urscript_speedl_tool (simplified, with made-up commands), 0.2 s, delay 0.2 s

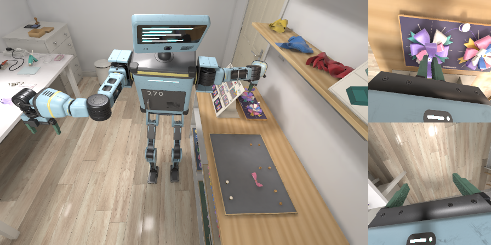R -648 742 652, 0 100 0, 100 0 1, 110. L 641 859 1360, 0 100 0, -8 0 -100, 11. Base. Camera 969, 6 69 72, 100 -8 0

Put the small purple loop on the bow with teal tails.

right: speedl(in_tool([0.000, 0.000, 0.000, 0.00, 0.00, 0.00]), a=5)
right: rq_move(0)
left: speedl(in_tool([0.004, -0.002, 0.059, 0.00, 0.00, 0.00]), a=5)
left: rq_move(254)
set_base([-0.002, 0.000, 0.00])
